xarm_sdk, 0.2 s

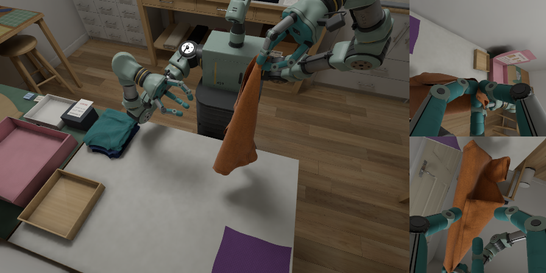R 444 -93 344, 15 91 -38, -97 21 12, 54, tips 0 -35 147, 31 18 147, -30 17 147. L 486 125 581, 59 -57 -57, 42 -39 82, 0, tips 0 9 143, 6 -3 142, -4 -4 141. Base. Camera 911 119 863, -56 -17 -81, -28 96 0
right.set_servo_cartesian([443.8, -93.2, 343.7, 161.7, 66.7, -119.3])
right.set_gripper_position(323)
right.move_thumb(0.0, -34.9, 146.9)
right.move_index(30.5, 17.7, 146.6)
right.move_middle(-30.3, 17.2, 146.9)
left.set_servo_cartesian([486.3, 125.2, 581.1, 124.9, 0.2, 46.2])
left.set_gripper_position(0)
left.move_thumb(0.0, 9.5, 142.8)
left.move_index(5.8, -3.1, 142.4)
left.move_middle(-4.2, -4.0, 141.5)
base.move(0.0, 0.0, 0.0)

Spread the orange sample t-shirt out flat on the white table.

right.set_servo_cartesian([445.5, -73.9, 341.5, 167.3, 68.0, -111.1])
right.set_gripper_position(274)
right.move_thumb(0.0, -29.9, 145.9)
right.move_index(25.5, 14.7, 145.6)
right.move_middle(-24.3, 14.2, 145.9)
left.set_servo_cartesian([486.7, 125.5, 580.8, 124.7, -0.2, 36.7])
left.set_gripper_position(137)
left.move_thumb(0.0, -11.0, 128.9)
left.move_index(-20.5, 11.6, 118.9)
left.move_middle(20.0, 11.3, 118.7)
